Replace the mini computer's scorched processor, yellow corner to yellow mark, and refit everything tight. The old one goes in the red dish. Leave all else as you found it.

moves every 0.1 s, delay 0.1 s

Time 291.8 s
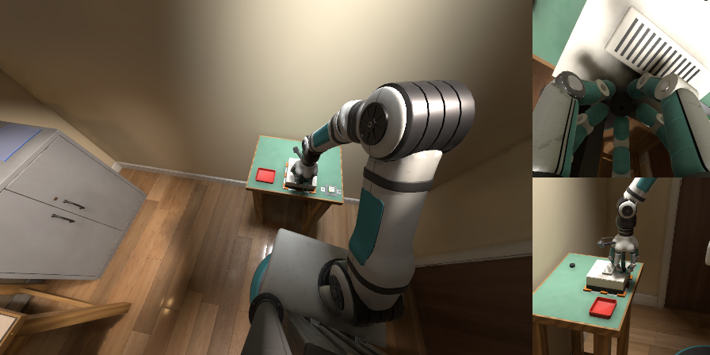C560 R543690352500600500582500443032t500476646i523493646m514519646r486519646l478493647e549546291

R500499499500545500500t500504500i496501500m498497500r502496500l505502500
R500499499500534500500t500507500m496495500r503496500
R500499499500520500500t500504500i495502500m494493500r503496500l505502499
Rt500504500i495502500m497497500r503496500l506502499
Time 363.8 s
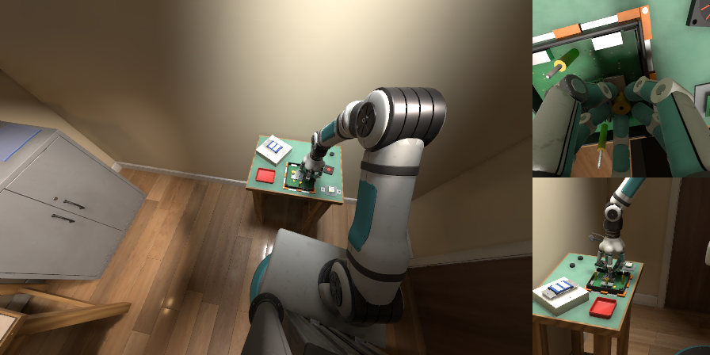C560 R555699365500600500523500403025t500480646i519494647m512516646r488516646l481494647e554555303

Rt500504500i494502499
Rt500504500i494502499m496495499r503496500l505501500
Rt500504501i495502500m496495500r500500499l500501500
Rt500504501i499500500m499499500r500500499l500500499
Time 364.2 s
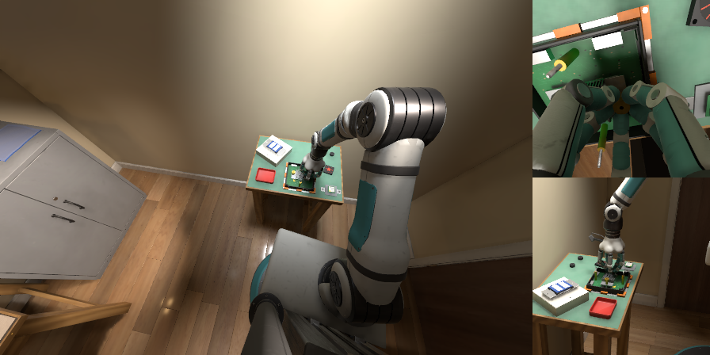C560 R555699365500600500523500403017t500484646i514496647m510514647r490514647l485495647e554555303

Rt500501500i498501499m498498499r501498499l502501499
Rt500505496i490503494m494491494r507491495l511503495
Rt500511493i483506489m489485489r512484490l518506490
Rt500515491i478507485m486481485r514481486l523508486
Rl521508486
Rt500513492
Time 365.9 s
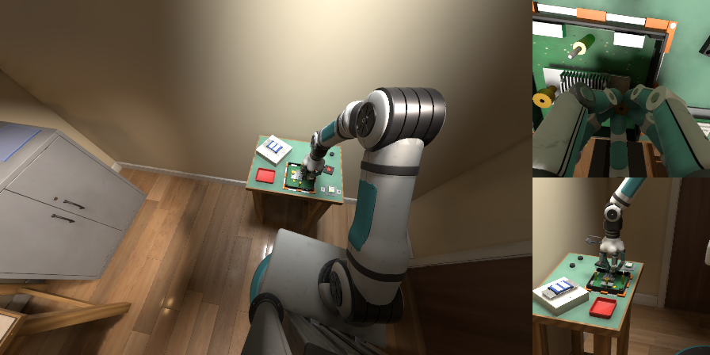C560 R555699365499600500557500418013t500487646i513499646m506513647r488510646l488493646e554555303

R501499499500497500500
R501499499501497500500i477499486m491479486r520488487l517515487
R500499499501497500500
R500499499500497500500i477498486l517516486
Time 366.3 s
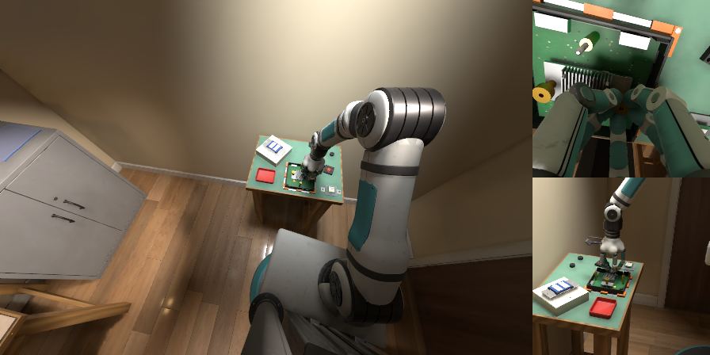C560 R555699365500600500563500422012t500487646i513499646m506513647r488510646l488494646e554555303

R500499499500495500500r521489487
R500499499500491500500i476498486m492478486l516517487
R501499498500488500500
R501499499500486500500t499513492i480507487
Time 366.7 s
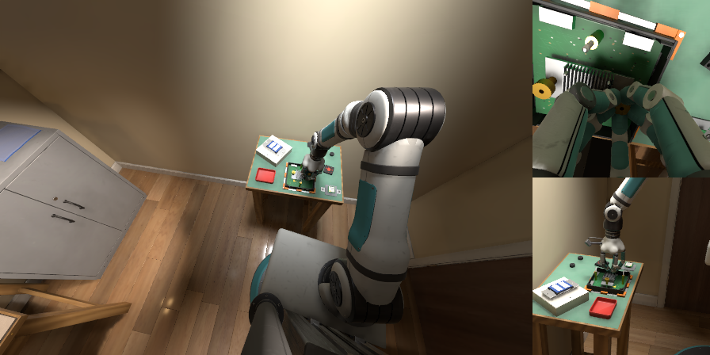C560 R555699365500600500569500427013t500488646i511493646m507513647r490512647l488495646e554555303

R501499499500484500500i482511487m487480485r517486486l518508487
R502499500501482500500t499513492i485514488m483484485r513483487l519500489
R502499500501479500500i484515487m483484485l517490492
R501499500500478500500i484516487m483483485l517489492
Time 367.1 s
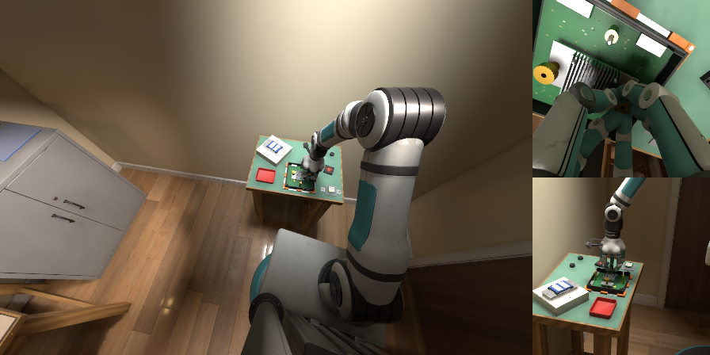C560 R555699365500600500583500444013t500487646i509490646m511510647r494513646l488507644e554555303

R501499500500485500500i483517486r515485487l519490491
hold
R501499500i483517486r517486487l521491489
hold
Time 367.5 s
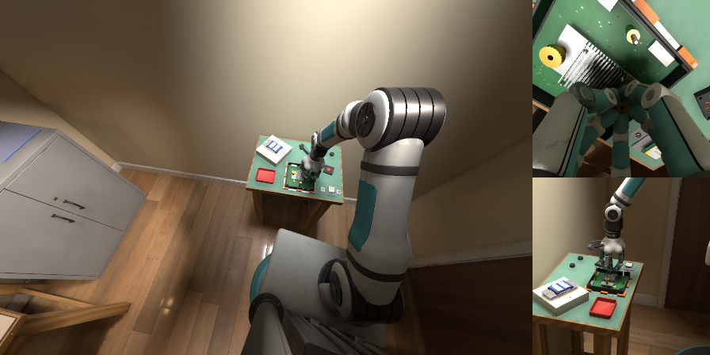C560 R555699365500600500593500463012t500487646i511492647m509512647r491511646l487501645e554555303

R501499500500498500500t499513492i483518486r516487487l521491489
R501499500500489500500t499513492i484518487m487482486r516487488l520491490
R501499500500477501500
R501499500501463501500t499512493i485518487m488482487r515488489l519491490
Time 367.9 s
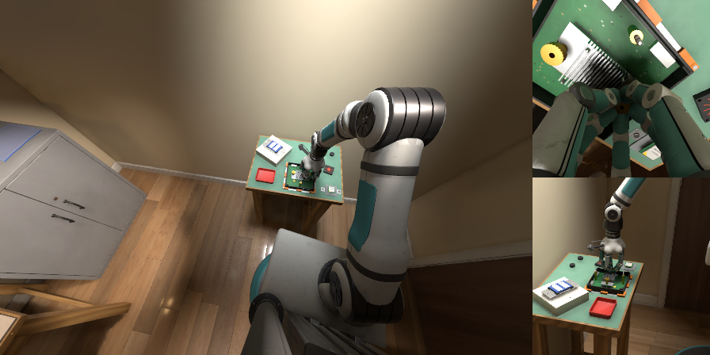C560 R555699365500600500595500469012t500487646i512493647m508512647r491512646l487499646e554555303

R501499499501452500500t499511493i484514487m490481487l516501490
R501499499500446500500t499511494i483508489m493481488l513514490
R501499499500445500500t499511494i483504490m494480488r518489489
R501499498500445500500t499511493i485500492l511515491
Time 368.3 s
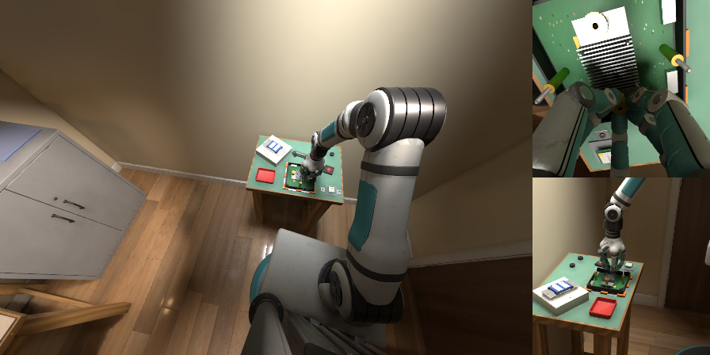C560 R555699365500600500597500523013t500487646i513503646m505513646r489511647l492487645e554555303

R501499498500445500500t499512493i488497494m498480489r514486488l511516491
R503499497500445500500t499511493i486497492m494485490r508485490l511518491
R504499498501445500500t499511494r506483490
R504499499501445500500
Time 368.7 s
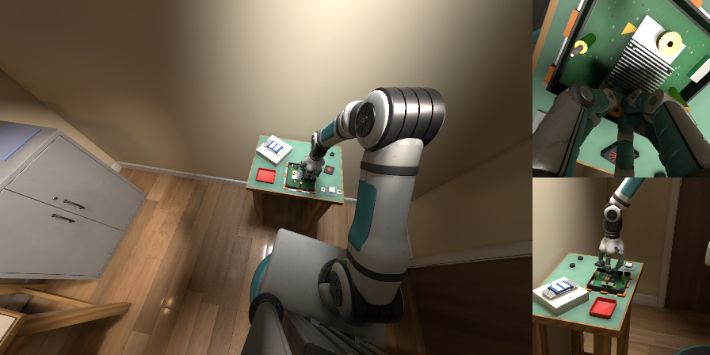C560 R555699365500600500551500586010t500487646i508502644m505510645r496514646l493486645e555555302

R504499500500444500500
R504499501500444499500
R504498501501445499500
R504498502501445500500
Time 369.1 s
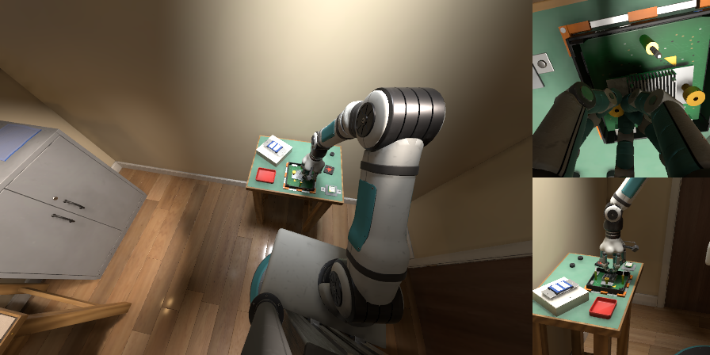C560 R555699365500600499463501593009t500487646i508501644m506509645r497514646l493487645e555555303

R504499503501445500500
R503499503501445500500i487501491l510519490
R502499504501445500500
R502499505501445500500
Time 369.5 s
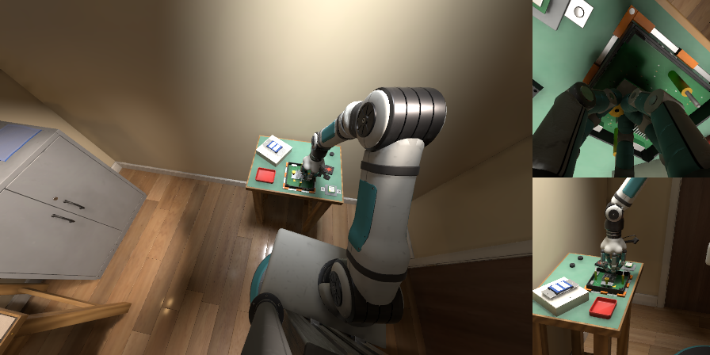C560 R555699364500600499408500538009t500488646i508501644m506509645r496514646l493487645e555555303

R501499505501445500500
R500498505502445500500
R499498505502445500500t499509495i486502492m491488491r504482490
R498499504501445500500
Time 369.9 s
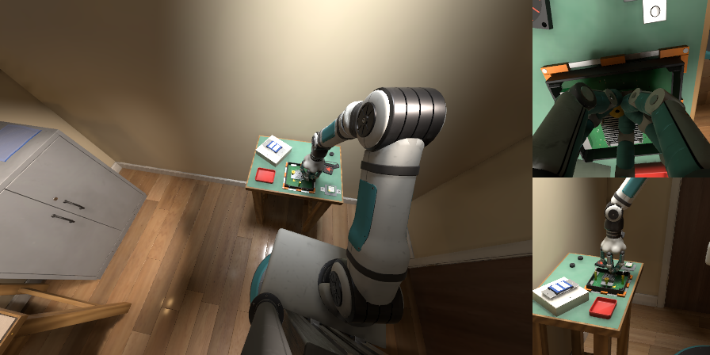C560 R555699364500600499409500460009t500488645i509501644m506508645r497515646l493487644e554555303

R498499503501447500500t499507496i490502494m493491493r505487492l510509493
R497499502501456501500t500502499i496501498m498497498r501495498l503505498
R496498502501468501500t500499500i500500499m500499500r499500500l499500500
R496497501500482500500i500500499m500500499r499500500
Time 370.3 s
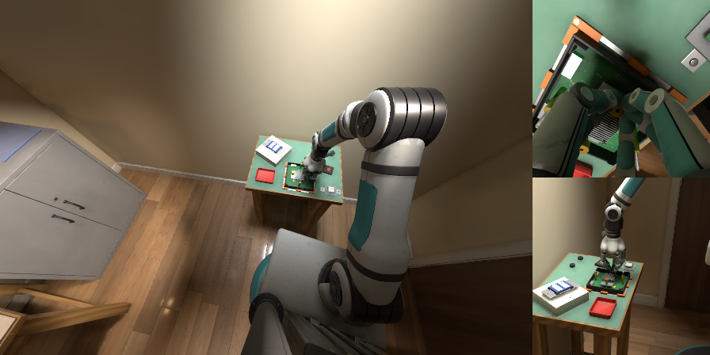C560 R555699365500600500460500408010t500488646i509501645m507509645r498515646l493487644e554555303

R497497500i500500499r499500500
R498497500t500500499m499499498r499500499l501501499
Rt500499499i499499498m500500499r498502500l499500499
Rt500496500i503497499m500503499r496502500l496502500
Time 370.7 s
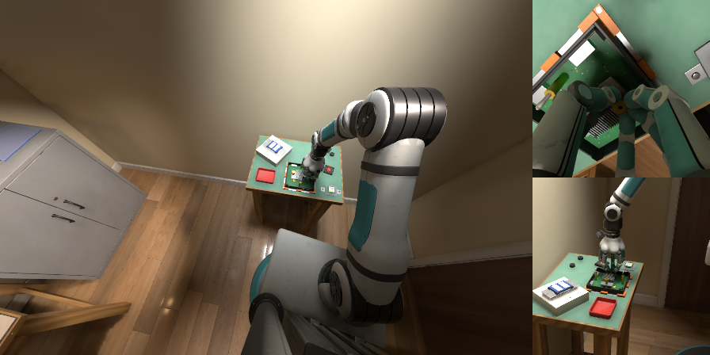C560 R555698365500600499475499403016t500485646i514500646m510512646r496517646l488486646e554555302

Rt500496500i505494499m501505499r494500500l495505500
Ri506493500m501505500r494499500
R500499499501502500500t500498500i504495501l496505500
R500499499501512500500i501498501m501501501
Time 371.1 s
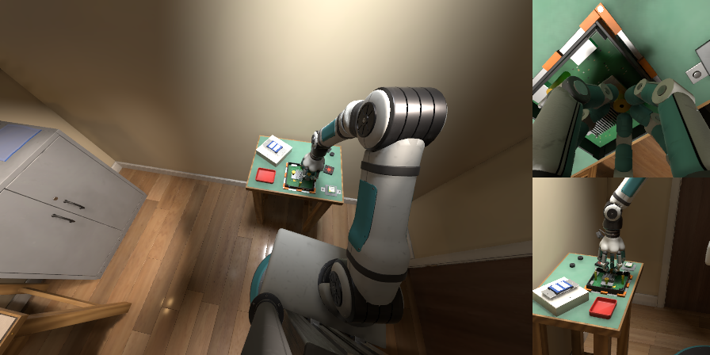C560 R555698365500600500475500403021t500481646i517497645m510515645r492517646l484489646e554555302

R500498498500524500500m501500501r499500501l498503501
R500498498500538501500i499501501
R500498499500548500500
R501498499500552500500r499499500
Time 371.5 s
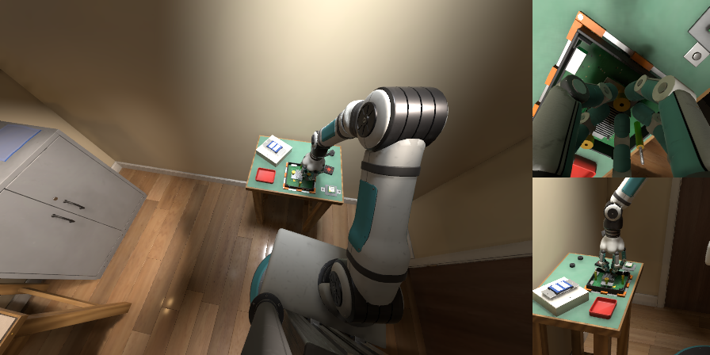C560 R555698365500600500445500417025t500480646i519494646m512517646r489517647l481493647e554555302

R501499499500553500500
R501499499500554500500
R500499499500554500500
R500499499500554500500
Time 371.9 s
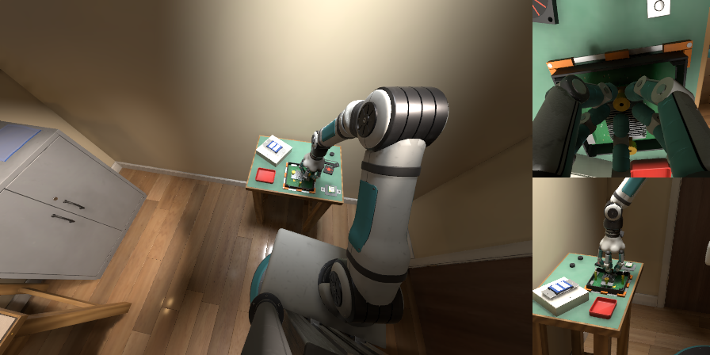C560 R555698365500600500402500479025t500480646i519494647m512517647r488516647l481494647e554555302

R500499499500554501500
R501499499500554501500
R501499499500553500500
R501499499500553500500
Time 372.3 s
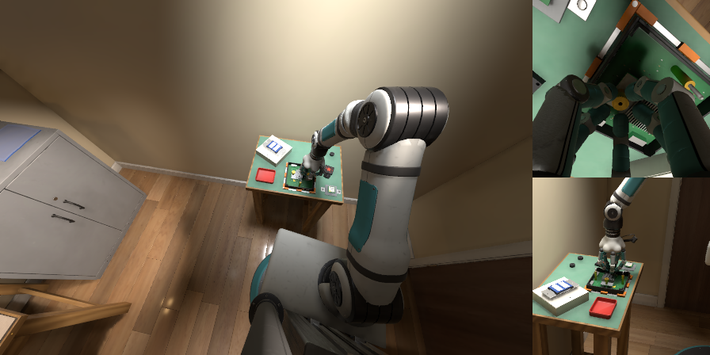C560 R555698365499600500417499555025t500480646i519494647m512517647r488516647l481494647e554555302

R500499499500554500500
R501499498500554500500
R501499499500554500500
R500499499500554500500
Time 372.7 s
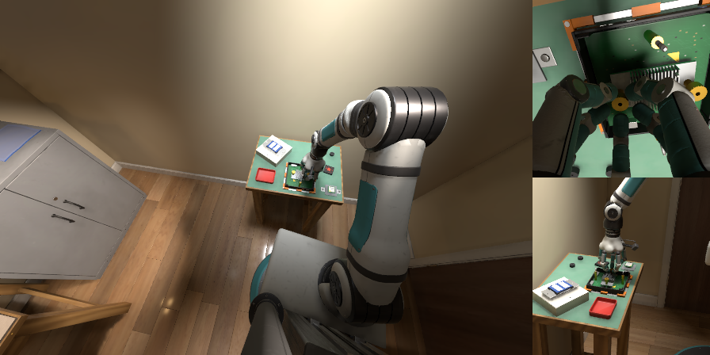C560 R555698365500600500480500598025t500480646i519494647m512517647r488516647l481494647e554555302

R500499499500553500500
R500499499500553501500
R501499499500554501500
R501499499500554500500
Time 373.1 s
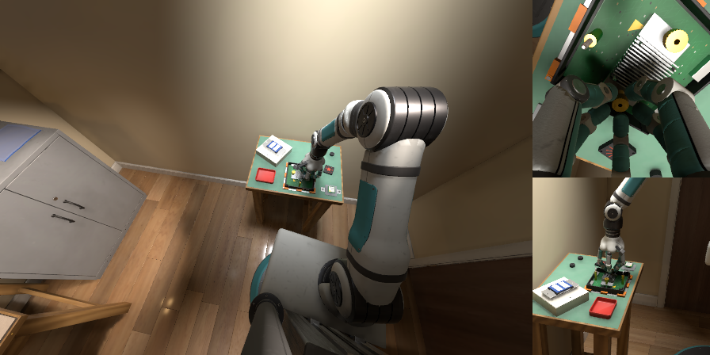C560 R555698365500600500555500583025t500480646i519494647m512517647r488516647l481494647e554555302

R501499499500554500500
R500499499500553500500
R501499499500553500500
R501499499500554500500
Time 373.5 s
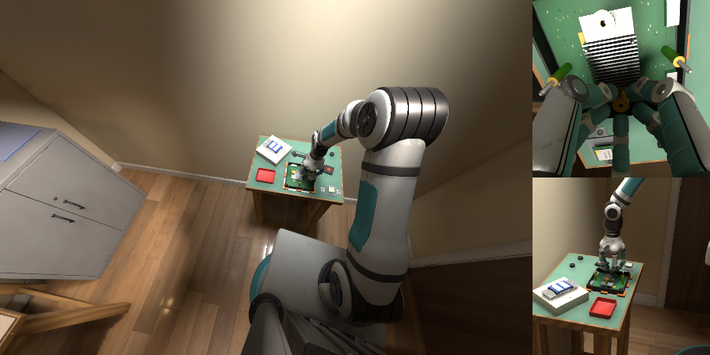C560 R555698365500600500598500519025t500480646i519494647m512517647r488516647l481494647e554555302

R501499499500554500500
R500499498500554500500
R500499499500554500500
R500500499500553500500
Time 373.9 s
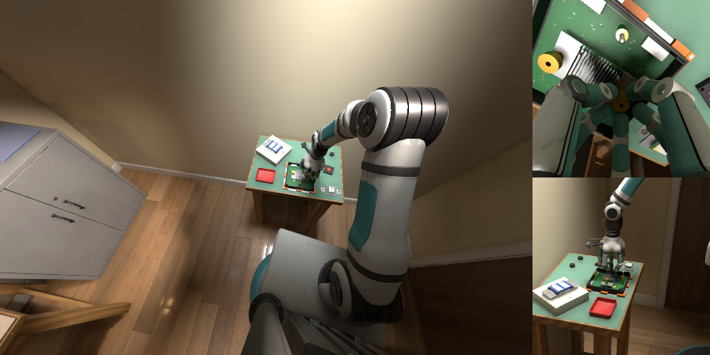C560 R555698365500600500582500443025t500480646i519494647m512517647r488516647l481494647e554555302

R501501499500546500500
R501501499500536500500i499500500r501499500l501500500
R501500499500522500500t500503501i496501500m498497500r503496500l505502500
Rt500504501i495501500m497496500r504496500
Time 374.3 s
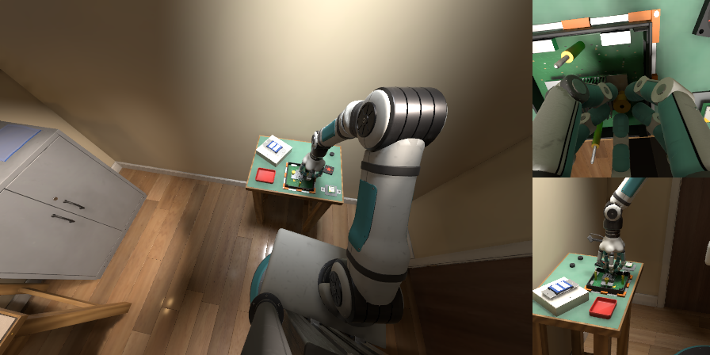C560 R555698365499600500530500404024t500480646i519494647m512517647r488516647l481494647e554555302

Rt500505500i495501500m497496500r504495500l506502500
Rt500506500i495502500m497496500r504495500l506502500
R500499499500492500500t500506500i499500500m497495500r501499499l506502500
R500499499500480500500t500501499i497501498m498498498r503496497l504501498
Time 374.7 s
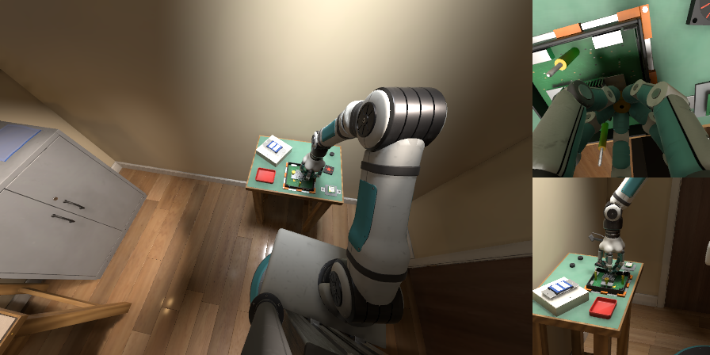C560 R555698365499600500522500402016t500484647i515495647m510514647r490513648l485495647e554555302

R501500499501466500500t500504496i492502495m495493495r506492494l508503494
R501500499501454500500t500507494i487504492m493489492r509488492l511505492
R501499499500448500500t500508495i487504493m493488492r510488492l512506492
R500499499500447500500
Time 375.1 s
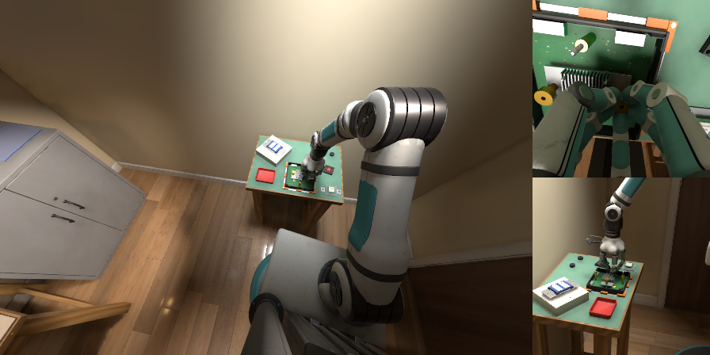C560 R555698365500600500563500422014t500486646i514495646m508513647r491512647l487495647e554555302

R500499499501447500500m494489493
R501498499501446500500l512507492
R501498499500446500500
R500499500500446500500
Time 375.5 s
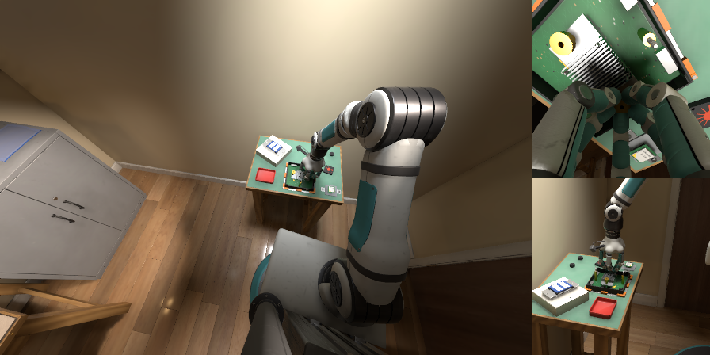C560 R555698365500600500599500490013t500486646i514495647m508513646r491512647l487495647e554555302

R500499500500446500500
R500498500500447500500
R500499500500447500500
R500499500501446501500
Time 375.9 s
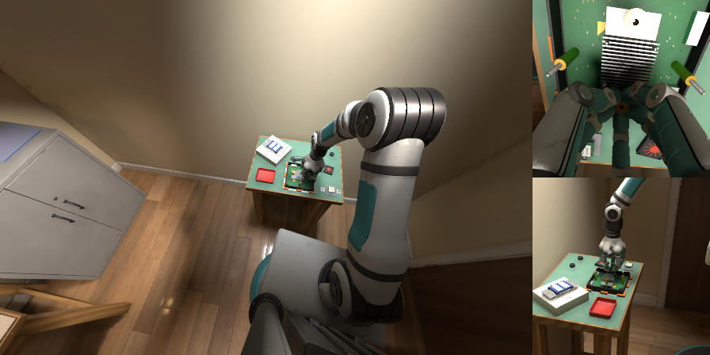C560 R555698365500600500578500563013t500486646i513495646m508512646r491512647l487495647e554555302

R500499500501446501500
R500499500500447500500m495489493l512508492
R500499500500446500500
R500499500500446500500
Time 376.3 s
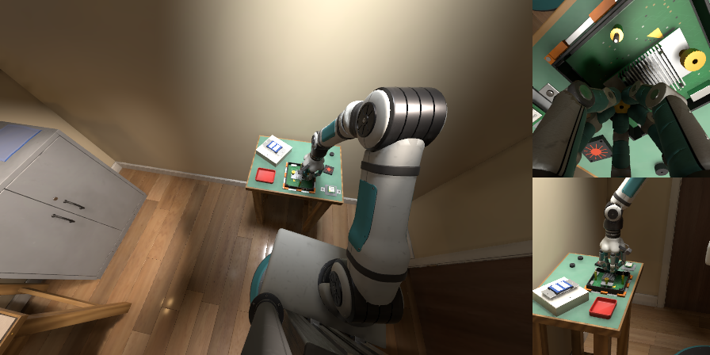C560 R555698365500600500520500598013t500486646i513495646m508512646r491511647l487495647e554555303

R500499499501446500500
R500499499501446500500
R500499499500447500500
R499499499500447500500
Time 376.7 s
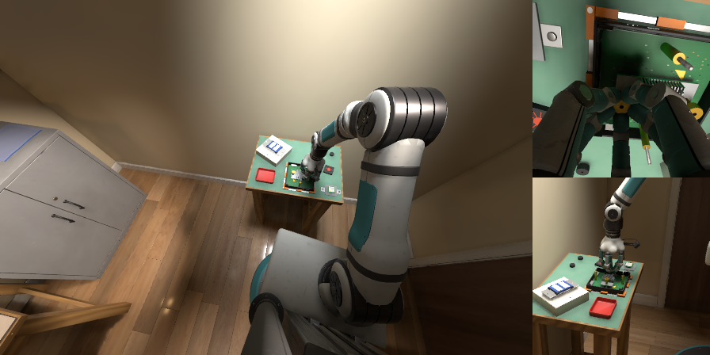C560 R555698365500600500436500577013t500486646i513495647m509512646r491511647l487495647e554555302

R499499499500446500500
R500499499500446500500
R500499499500447500500
R500499499500447500500
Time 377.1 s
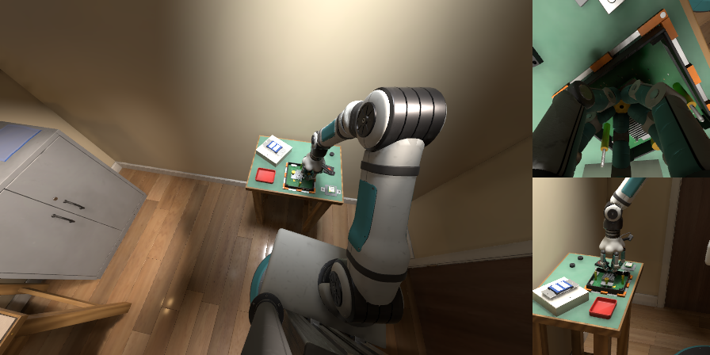C560 R555698365500600500400500509013t500486646i514494647m509512646r492511647l487495647e554555302

R500499499500446500500i488506493m494490494r508489493
R500499499500446500500
R500499498500446501500
R500499498500451501500t500504498i493504496m496494497r505494496l506504496
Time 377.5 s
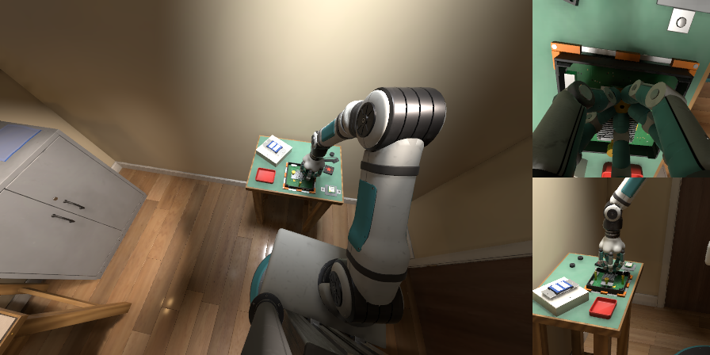C560 R555698365500600500423500436013t500486646i514495647m509512646r492512647l487496646e554555302

R500499499501461500500t500501500i499500500m500499500r501499500l501500500
R500498499501474500500t500499500i500499500m500500499r500501500l499500500
R500497498500488500500i500499500m500500499l499500500
R501497499t500499499i500500499m500500499r500501499
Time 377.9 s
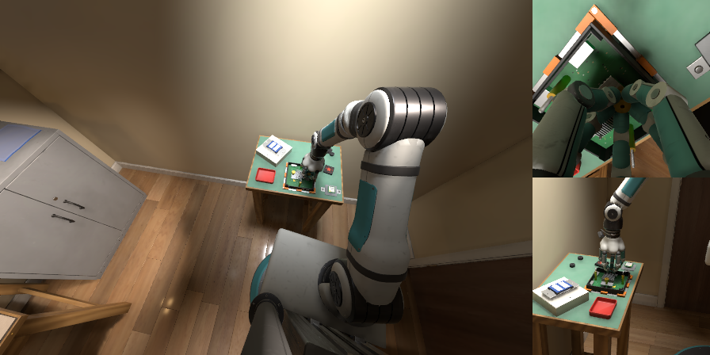C560 R555698365500600500471500404015t500485647i515494648m510513647r491512648l486495647e554555302

Rt500499499i501500499m501501499r499501499l499500499
Rt500496499i503499499m503503500r497503499l496499499
Rt500497500i504499499
Ri503499500m501502500r498503500l496499500
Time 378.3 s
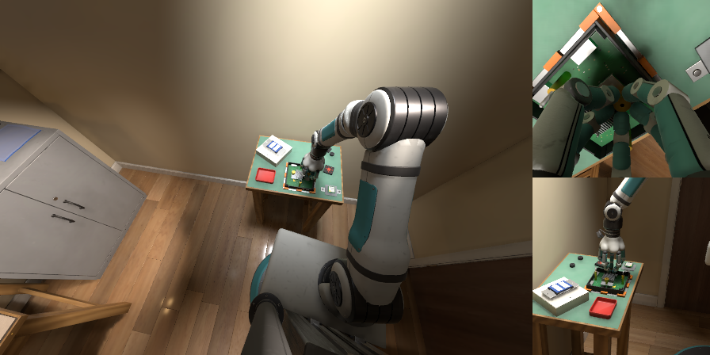C560 R555698365500600500474500404019t500483646i516494647m511514646r490514647l485495646e554555302

R500499499500505500500t500499501
R501499498500516500500i501501500m499500500
R501500498500529500500
R501500498501542500500i500501500m500500501
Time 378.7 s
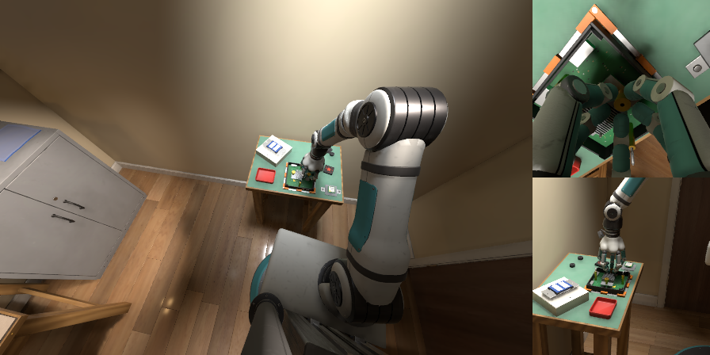C560 R555698365500600500464500407024t500480646i519493646m512516646r488516647l481494646e554555302

R501499499500550500500
R501499499500553500500
R501499499500553500500
R500499499500553500500
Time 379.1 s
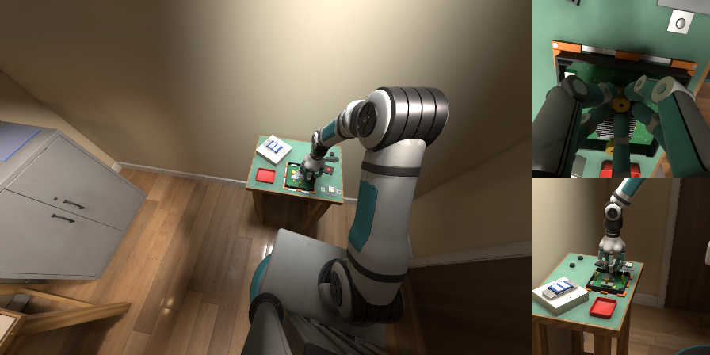C560 R555698365500600500413500451024t500480647i519494646m512516647r488517647l481494646e554555302

R500499499500554500500
R500499498500554500500
R501499498500553500500
R501499499500553500500
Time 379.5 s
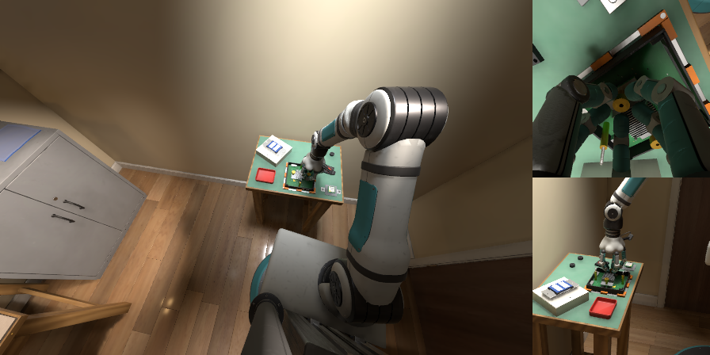C560 R555698365500600500404500527024t500480647i519494646m512516647r488517647l481494646e554555302

R501499499500554500500
R500499499500554501500
R500499499500553501500
R501499499500553500500
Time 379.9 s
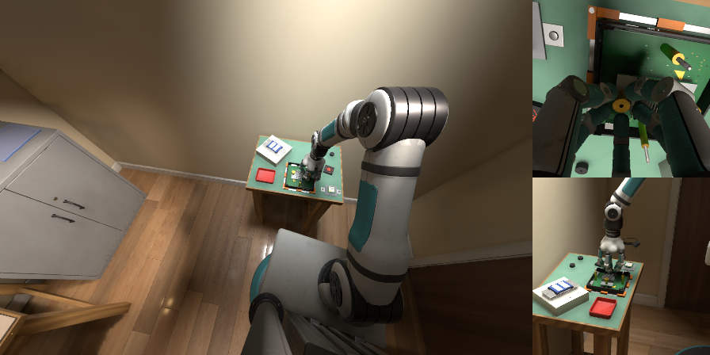C560 R555698365500600500451500587024t500480647i519494646m512516647r488517647l481494646e554555302

R501499499500554500500
R501499499500554500500
R501499499500553500500
R500499499500553500500
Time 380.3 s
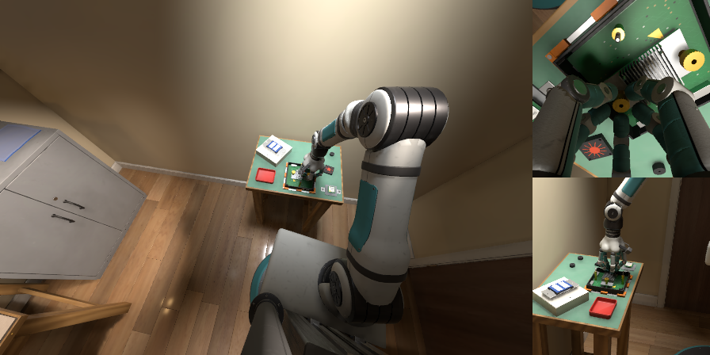C560 R555698365500600500527500596024t500480647i519494646m512516647r488517647l481494646e554555302

R500499499500554500500
R501499499500554500500
R501499499500553500500
R501499499500553500500
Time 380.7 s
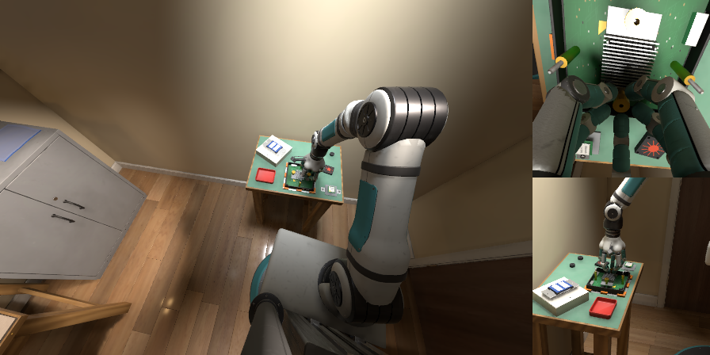C560 R555698365500600500582500557024t500480647i519494646m512516647r488517647l481494646e554555302

R500499499500554500500
R500499499500554500500
R500499499501553500500
R501499499501553500500
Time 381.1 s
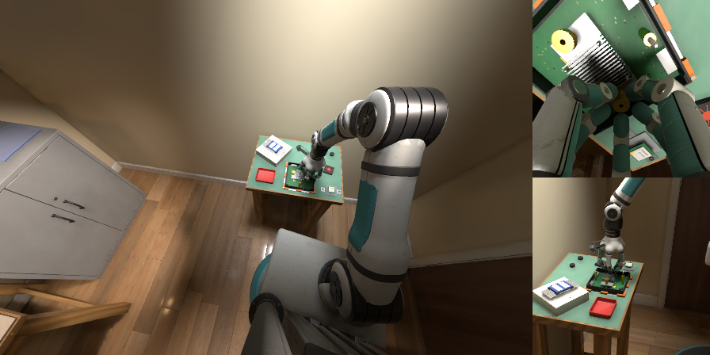C560 R555698365500600500596500472024t500480647i519494646m512516647r488517647l481494646e554555302

R501499498500553500500
R501500498500551500500
R500501499500542500500
R500501499500531500500t500502500i498501500m498498500r501498500l501500500
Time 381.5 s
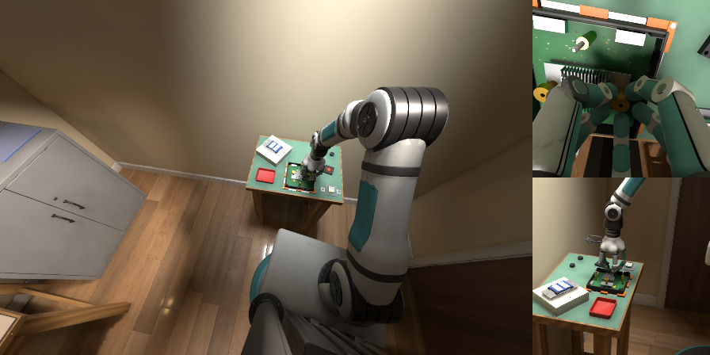C560 R555698365500600500550500413024t500480647i519494646m512516647r488517647l481494646e554555302

R500500499500517500500t500505500i496501500m497496500r503496500l504501500
Ri495501500m497495500r503496500
Rt500505500i495502500m497495500r503496500l504502500
R501499499500497500500t500505500i495502500m496495499r503495500l504502500
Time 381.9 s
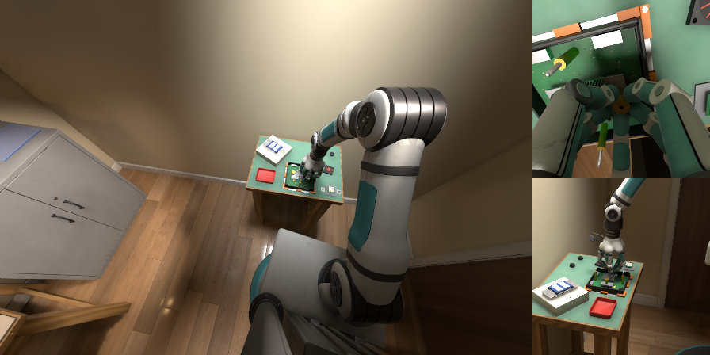C560 R555698365500600500523500403017t500484647i516495647m510513647r490514647l483494646e554555302

R501499499500487500500t500500499i500501500m499499499r502497500l504502500
R501500499500475500500t500502499i497501498m497496498r502497498l502501499
R500500498500461500500t500506497i492502496m495492495r505494495l506502496
R501500499500451500500t500510495i488503493m493488492r508491492l510504493
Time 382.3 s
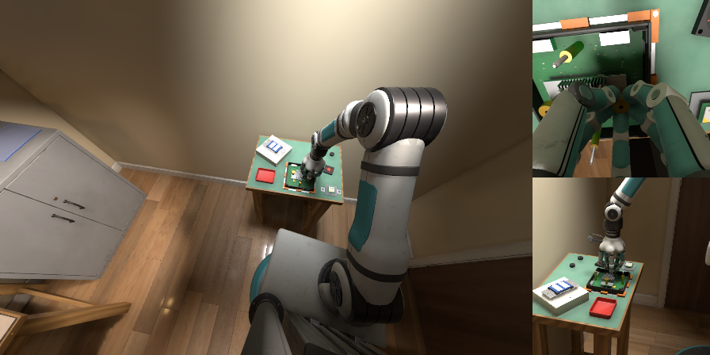C560 R555698365500600500540500409015t500484647i515495647m509513648r491512648l486495647e554555302

R501499499500447500500t500510495i487504493m492487492r509490493l511504493
R500499499500447501500
R500499498500446501500r508490493
R501499498500446500500m493487492
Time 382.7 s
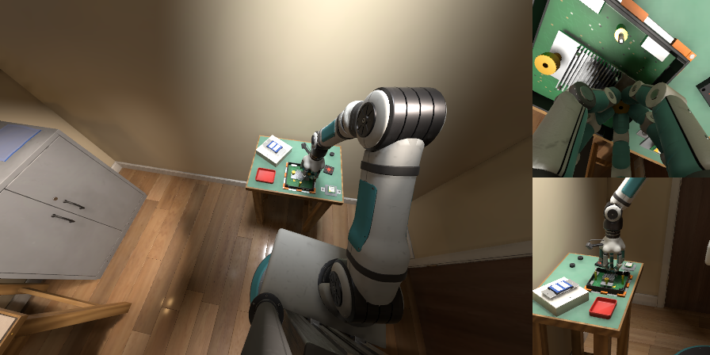C560 R555698365500600500592500460013t500486647i513495646m508512647r491512647l486495646e554555302

R501499499501446500500
R501499499500447500500
R501499499500447500500
R500499499500446500500
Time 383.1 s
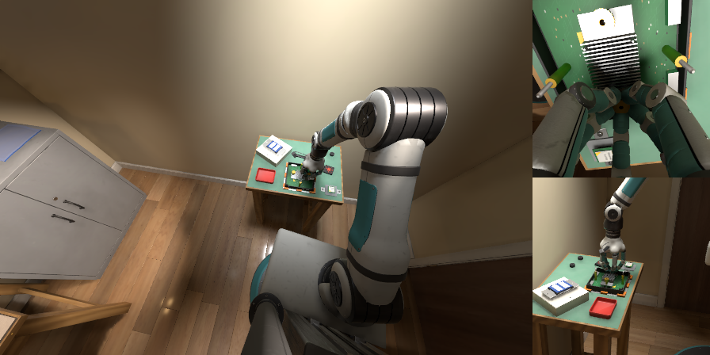C560 R555698365500600500593500537013t500486647i514495647m508512647r492511647l486495646e554555302

R501499499500446500500
R501499499500446500500
R501499499500446500500
R501499499500447500500
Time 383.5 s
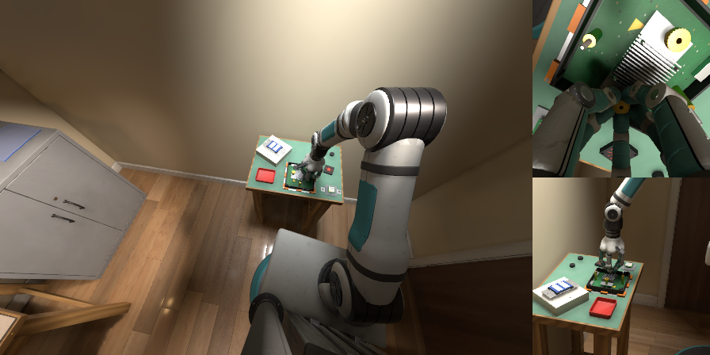C560 R555698365500600500539500592013t500486647i513495647m508512647r492511647l486495646e554555302

R501499499500447500500
R501499499500446500500
R501499499500446500500m494487492l510505494
R500499499501446500500
